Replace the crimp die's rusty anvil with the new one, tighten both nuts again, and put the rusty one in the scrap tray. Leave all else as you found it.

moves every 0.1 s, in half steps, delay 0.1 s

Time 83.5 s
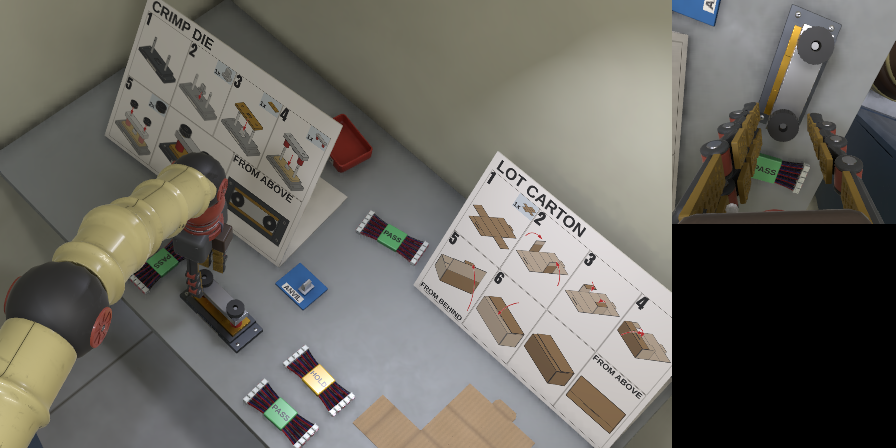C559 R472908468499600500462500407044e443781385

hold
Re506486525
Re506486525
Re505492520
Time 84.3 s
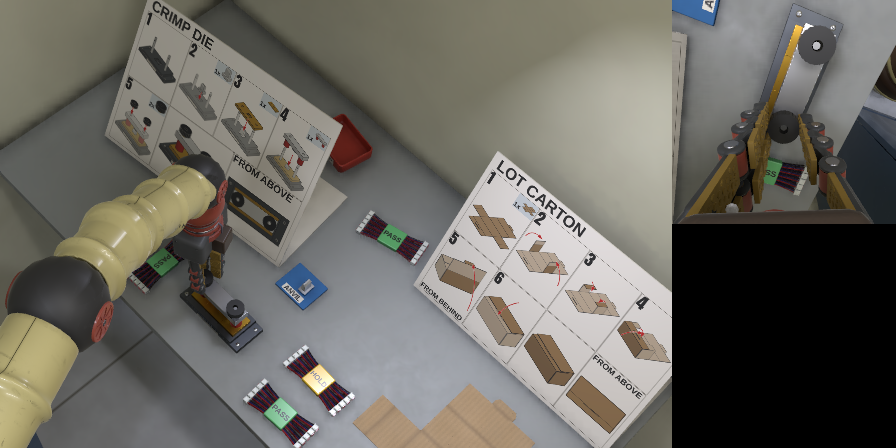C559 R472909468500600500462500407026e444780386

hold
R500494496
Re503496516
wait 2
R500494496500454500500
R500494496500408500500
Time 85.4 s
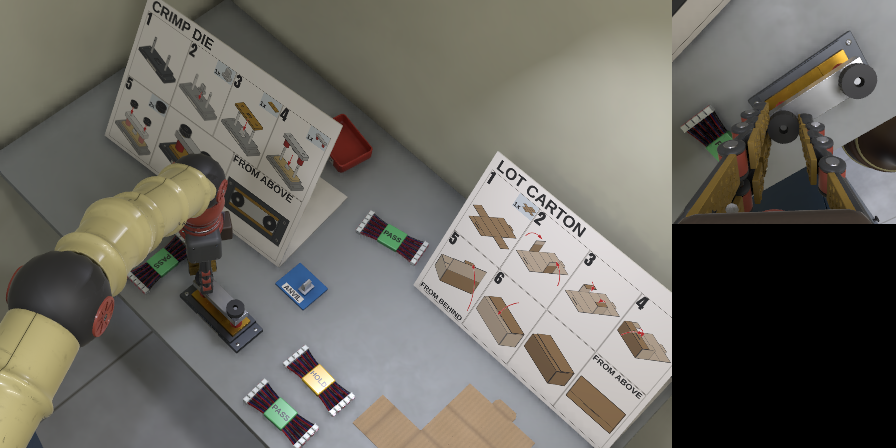C559 R472909468500600500533500406026e444778387

R500494496500384500500
R500494496500384502500
R500494496500384502500
R500494496500384502500
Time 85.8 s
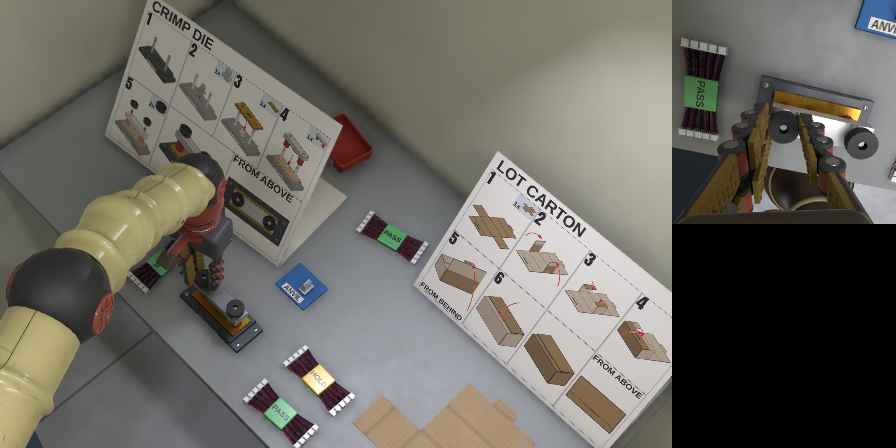C559 R472909468500600500592500460026e444778388

R500494494500384502500
R500494494500384502500
R500494494500384502500
R500494494500384502500
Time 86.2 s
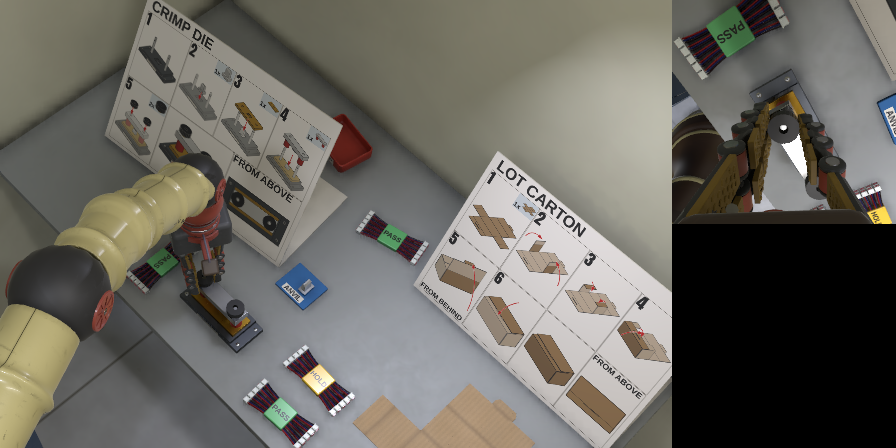C559 R472909468500600500591500541026e444777388

R500494494500384502500
R500494494500384502500
R500494494498384502500
R500494494498384500500
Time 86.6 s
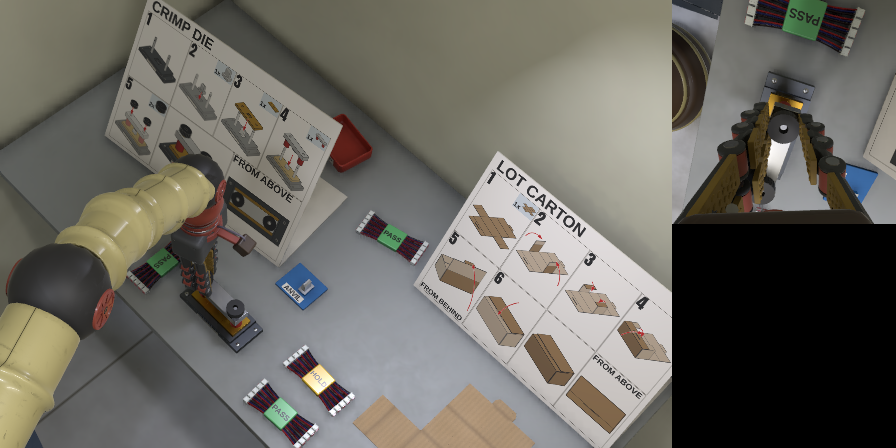C559 R472909468500600501532499595026e444776388

R500494494500384500500
R502494494500384500510
R502494496498384500509
R502494496500392500500
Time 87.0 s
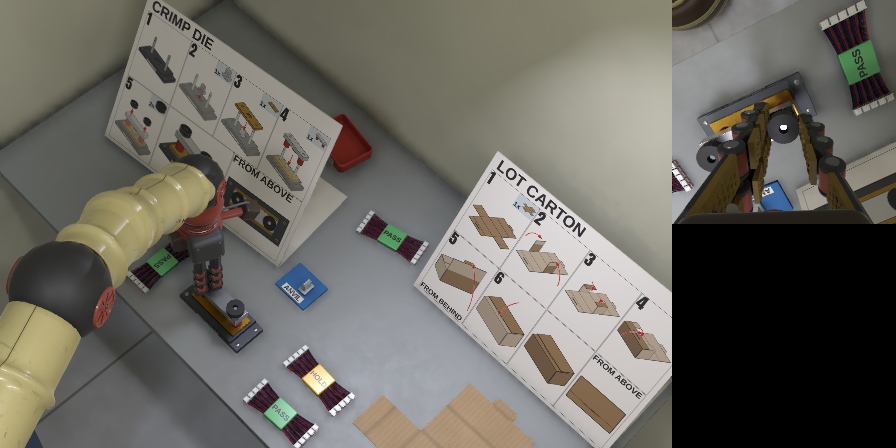C559 R472909468500600500452500588026e444776388

R502494496500430500500
R500494496500480500500
R500498498498542500500
R500498498498588500500
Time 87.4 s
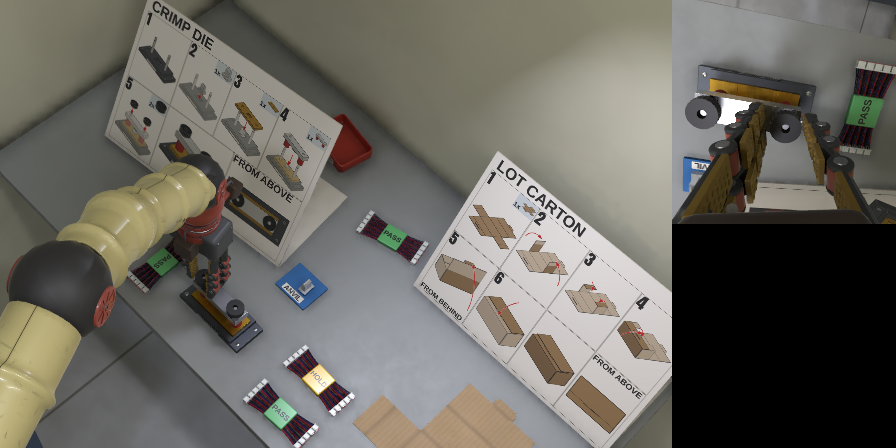C559 R473908468500600500416500554035e444775389

R500498498500612500500
R500498498500616500500
R500496498500616498500
R500496498500616498500
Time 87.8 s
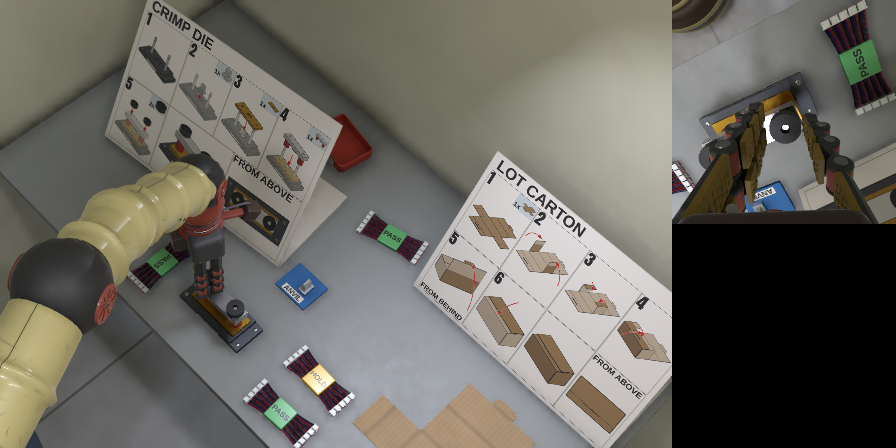C559 R472909468500600500472500596035e445775389

R500496498500616500500
R500496498500616500500
R500498496500616500500
R500498496500616500500
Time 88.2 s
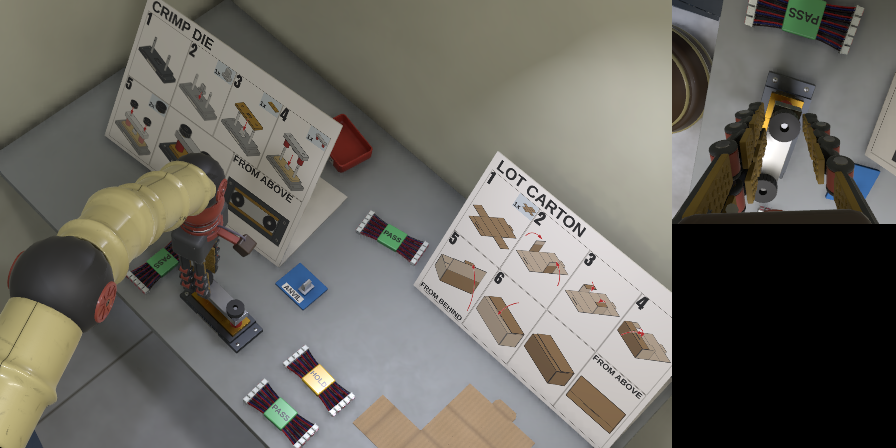C559 R472908468500600500552500585035e445774390

R500496498500616500500
R502496500500616500500
R500496498500616500500
R500496498500616500500
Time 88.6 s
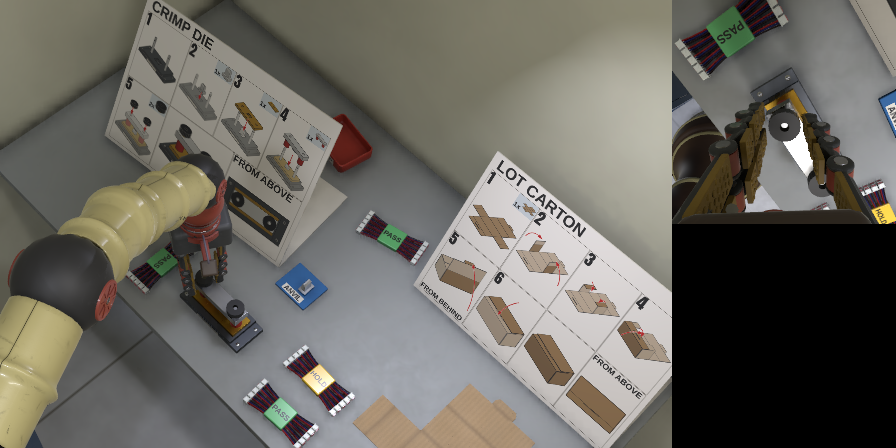C559 R472909468500600500598500518035e445774390

R500496498500616500500
R500496496498616500500
R500496496498616500500
R500498498500616500500
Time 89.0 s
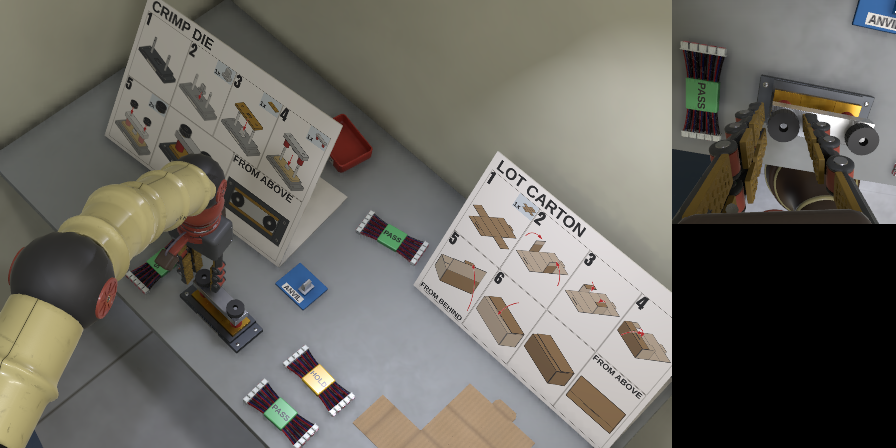C559 R472908468500600500579500439035e445773390

R500498498500616498500
R502496498500616498500
R500496498500616500500
R500496498500616500500
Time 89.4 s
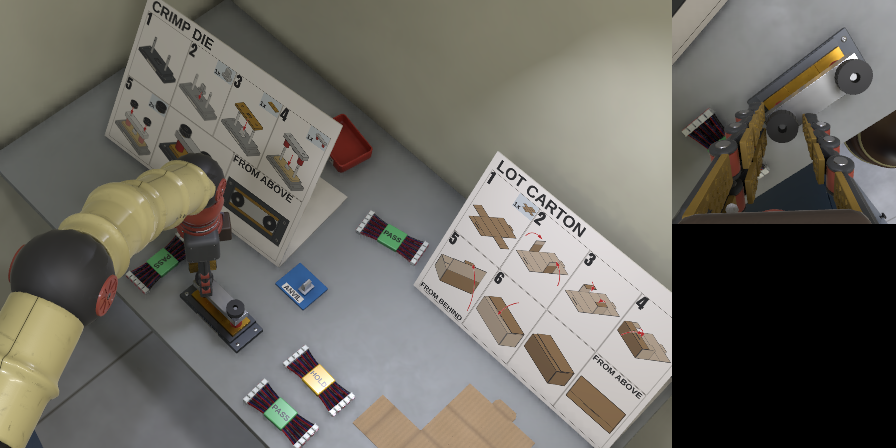C559 R472908468500600500508500400035e445773391

R500498496500616500500
R500498498500616500500
R500498498500616500500
R500496498500616498481
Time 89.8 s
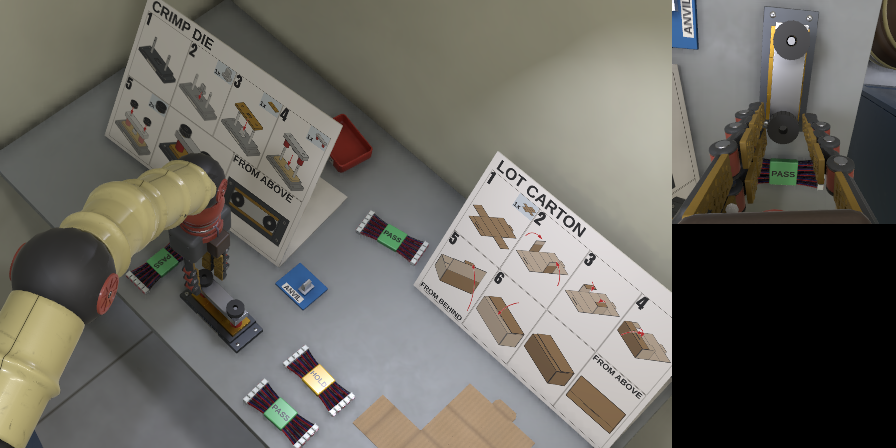C559 R472909468500600500431499427035e445773391

R500496498500616498500
R500494498500608500500
R500496498500570500500
hold
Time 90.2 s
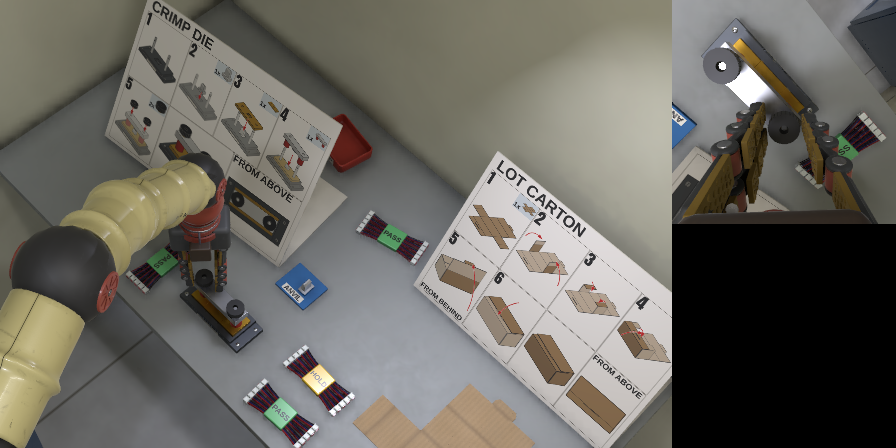C559 R472908468500600500400500500031e445772392

hold
Re490550471
Re490550471
Re490550471
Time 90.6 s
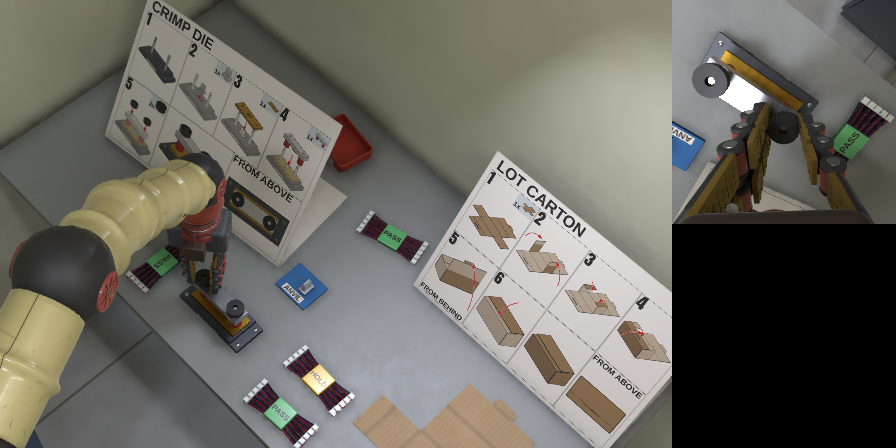C559 R472908468500600499401500512027e445772392

Re490550471
Re490550471
Re490550471
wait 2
R502496498502454500500
R502496498502408500500
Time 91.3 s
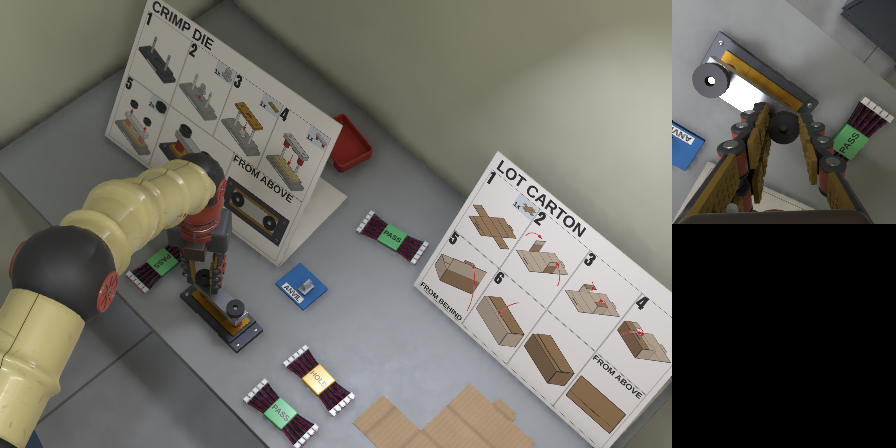C559 R472908468500600499401500512026e445772392

R502496498502386500500
R500496498502384500500
R500496498500384502500
R500496498500384502500
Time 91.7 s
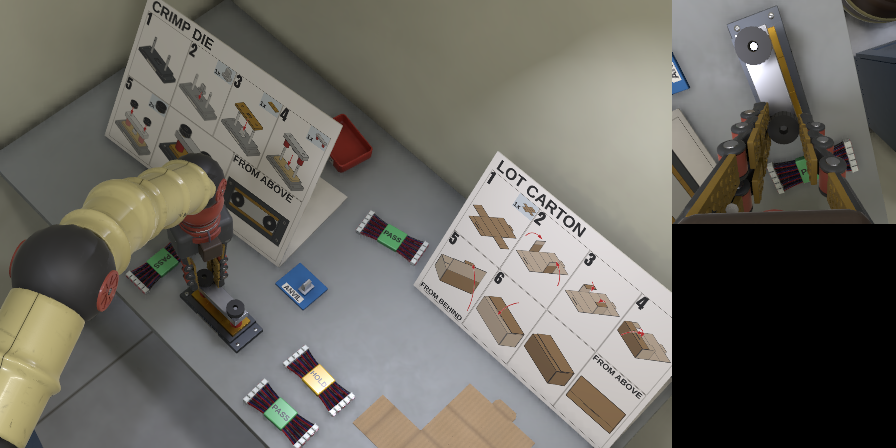C559 R473908468500600500418500443026e445772392

R500496498500384502500
R498496498500384502500
R498496498500384502500
R498496498500384502500
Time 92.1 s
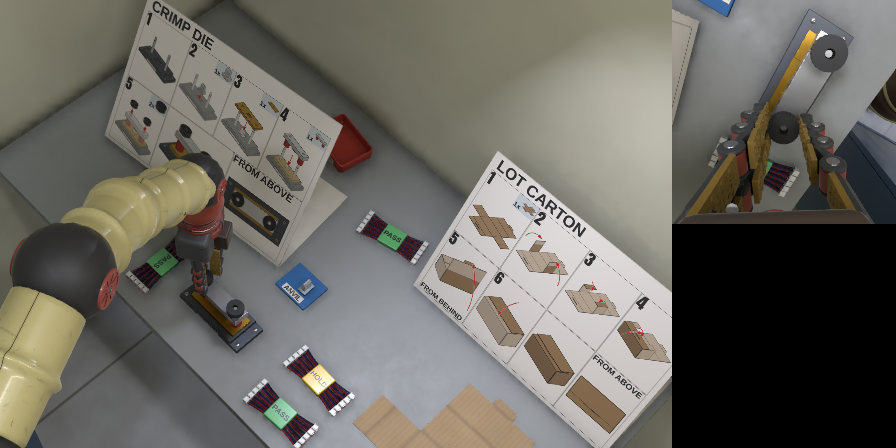C559 R473908468501600500488500401026e445771392

R498496496500384502500
R498496496500384502500
R498496496500384502500
R498496494500384502500
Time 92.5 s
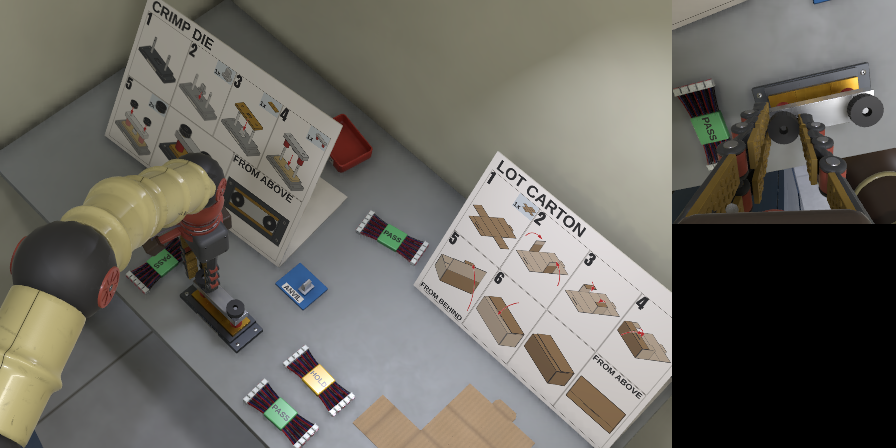C559 R473908468501600500565500424026e445771392

R498496494498384502500
R498496494498384502500
R498496494498382502500
R500496494498382502500
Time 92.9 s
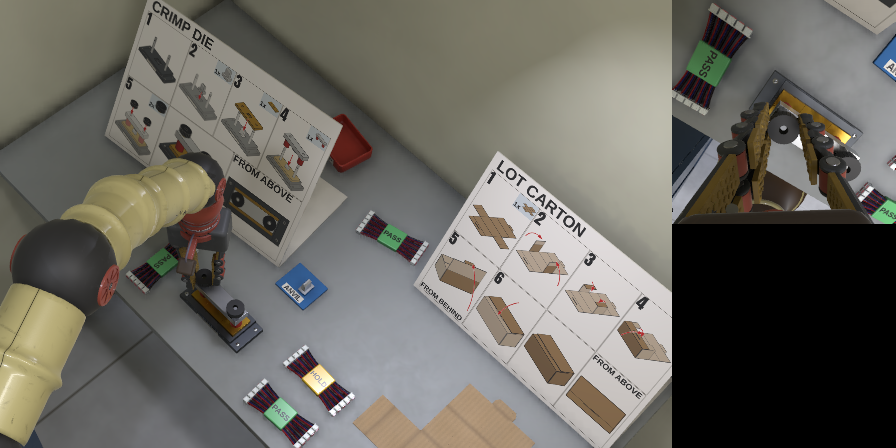C559 R472908469500600500600500498026e445770392

R501496492498384502500
R501496492498384502500
R502496494498384502500
R502496494498384500500
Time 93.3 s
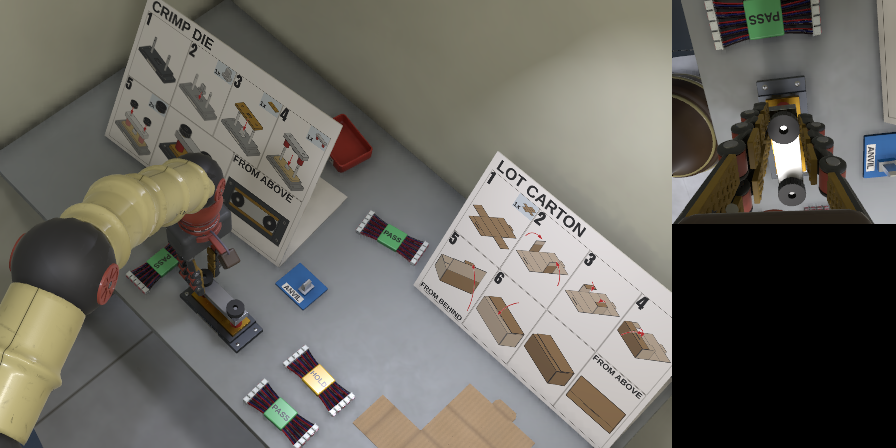C559 R472908469500600501568499573026e445770392

R502496494498384500500
R502496494498384500500
R504496494500384500500
R504496496500384500510
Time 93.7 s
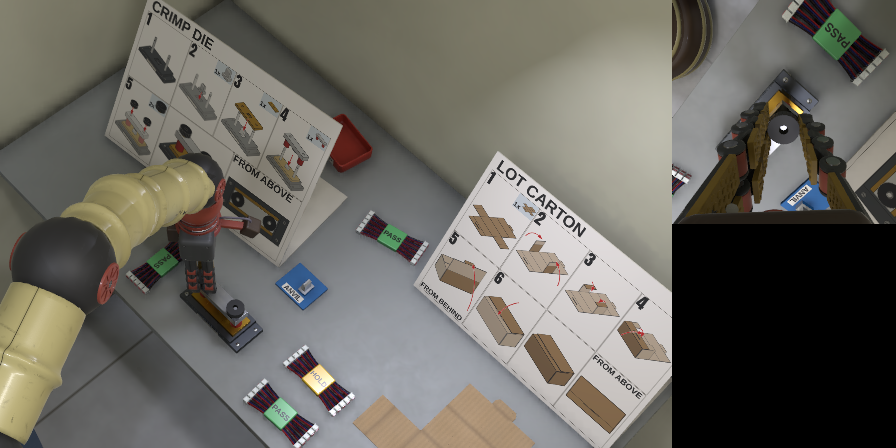C559 R472908468500600500491500600026e446770393

R504496496500384500508
R504496496500392500500
R504496498500430500500
R500498498500480500500
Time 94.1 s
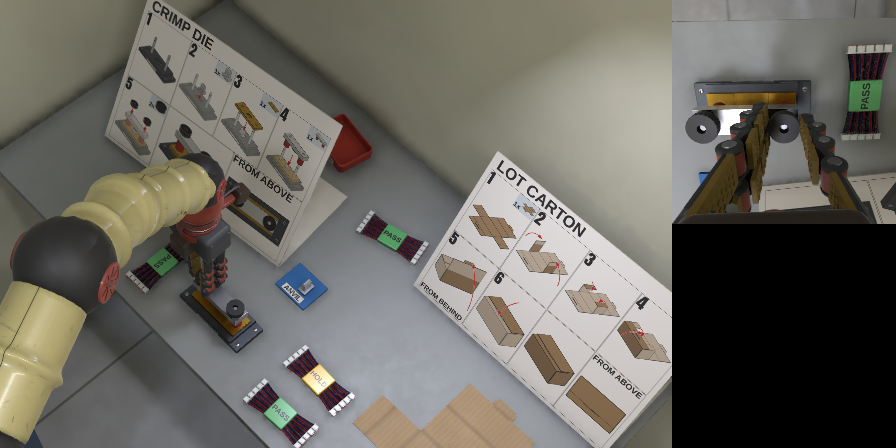C559 R472908468500600500422500562031e446770393

R500498498500542500500
R500498496500590500500
R500496496500612500500
R500496498500616500500
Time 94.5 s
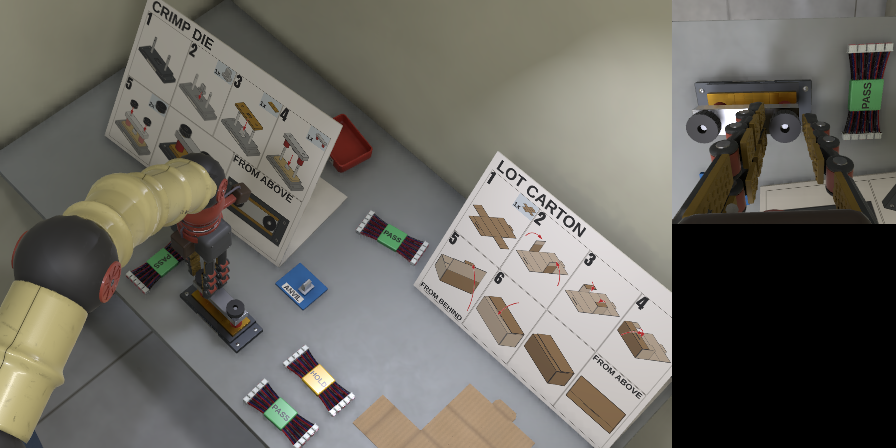C559 R473908468500600500435500576035e446770393

R500496498500616500500
R500498498498616500500
R500498498498616500500
R500498498500616498500
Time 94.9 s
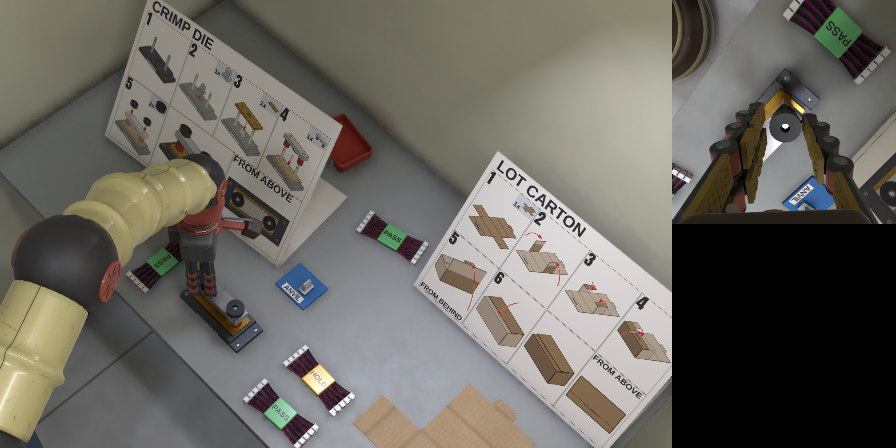C559 R472908468500600500513500599035e446769393

R500496498500616498500
R500496498500616500500
R500496498500616500500
R500498496500616500500
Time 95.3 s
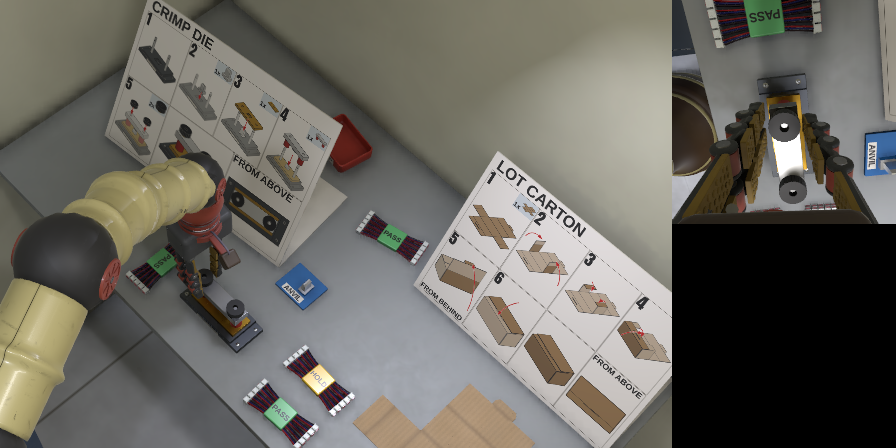C559 R472908468500600500582500557035e446769394

R500496498500616500500
R500496498500616500500
R500496498500616500500
R500498498500616500500
